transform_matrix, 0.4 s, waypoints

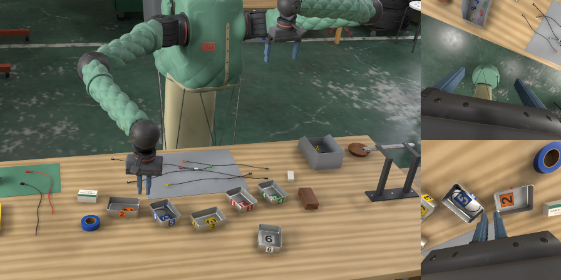R 957 -590 83, 0 0 -100, -37 -93 0, 14. L 631 45 343, 0 0 -100, 0 -100 0, 110. Camera 2277 -999 1123, -77 37 -52, 38 92 8
right matrix: 0.928 -0.372 -0.003 0.957 -0.372 -0.928 0.002 -0.590 -0.003 -0.001 -1.000 0.083; gripper: 0.014
left matrix: 1.000 -0.001 -0.003 0.631 -0.001 -1.000 0.001 0.045 -0.003 -0.001 -1.000 0.343; gripper: 0.110

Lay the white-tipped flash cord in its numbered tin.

right matrix: 0.996 0.088 -0.003 0.890 0.088 -0.996 0.001 -0.557 -0.003 -0.001 -1.000 0.079
left matrix: 1.000 0.000 -0.002 0.630 0.000 -1.000 0.002 0.045 -0.002 -0.002 -1.000 0.343
